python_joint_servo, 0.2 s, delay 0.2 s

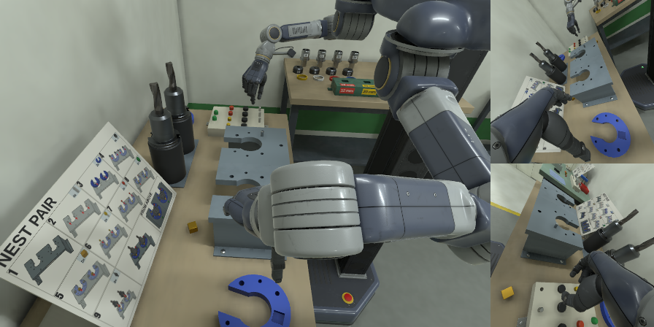R joints 91 73 -100 113 97 -59 -47, 365 -247 169, 2 1 -100, 45 89 2, 20, tips 15 22 124, 15 71 125, 7 44 74, -10 40 66, -21 38 59. L joints 90 75 -63 74 107 -109 -80, 351 480 285, 0 0 -100, -34 94 0, 96, tips 15 12 123, 21 -106 124, 4 -106 125, -13 -107 122, -28 -104 102. Torso joints 623. Base. Camera 379 738 656, 1 -77 -64, -100 -5 3
right.servo_j([1.584, 1.279, -1.747, 1.973, 1.698, -1.029, -0.826])
right.gripper.move(0.020)
right.move_thumb(0.015, 0.022, 0.124)
right.move_index(0.015, 0.071, 0.125)
right.move_middle(0.007, 0.044, 0.074)
right.move_ring(-0.010, 0.040, 0.066)
right.move_little(-0.021, 0.038, 0.059)
left.servo_j([1.570, 1.316, -1.099, 1.295, 1.862, -1.894, -1.390])
left.gripper.move(0.096)
left.move_thumb(0.015, 0.012, 0.123)
left.move_index(0.021, -0.106, 0.124)
left.move_middle(0.004, -0.106, 0.125)
left.move_ring(-0.013, -0.107, 0.122)
left.move_little(-0.028, -0.104, 0.102)
torso.move(0.623)
base.move(0.000, 0.000, 0.000)

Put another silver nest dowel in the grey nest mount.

right.servo_j([1.727, 1.176, -1.917, 1.859, 1.637, -0.972, -1.027])
right.move_thumb(0.015, 0.023, 0.124)
left.servo_j([1.567, 1.320, -1.098, 1.292, 1.864, -1.895, -1.388])
torso.move(0.621)
